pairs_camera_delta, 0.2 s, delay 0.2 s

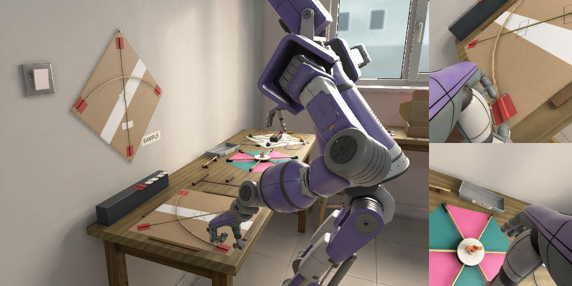R 311 -81 1647, 2 96 27, -58 -21 79, 96, tips 15 -12 123, 21 106 124, 4 106 125, -13 107 122. L 34 305 956, 4 97 26, 85 10 -52, 29, tips 16 -16 107, 16 -78 107, 7 -43 74, -10 -40 66. Base. Camera 561, -2 -96 -27

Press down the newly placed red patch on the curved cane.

R: position x=+0 y=+0 z=+0 index index_x=+0 index_y=+0 index_z=+0 ring ring_x=+0 ring_y=+0 ring_z=+0 | L: position x=+19 y=+18 z=-6 rotation rx=-2.6 ry=+0.1 rz=-4.3 thumb thumb_x=+0 thumb_y=+1 thumb_z=+0 index index_x=+0 index_y=+0 index_z=+0 middle middle_x=+0 middle_y=+0 middle_z=+0 ring ring_x=+0 ring_y=+0 ring_z=+0 | base forward=+0 left=+0 turn_left=+0.0
